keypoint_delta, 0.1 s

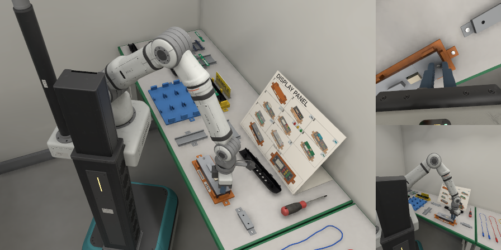R 131 1077 751, 0 100 -1, -2 -1 -100, 15. Base. Camera 1127, 0 70 71, 100 0 0

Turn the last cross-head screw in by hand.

R499500500482500495518500505 B500500500
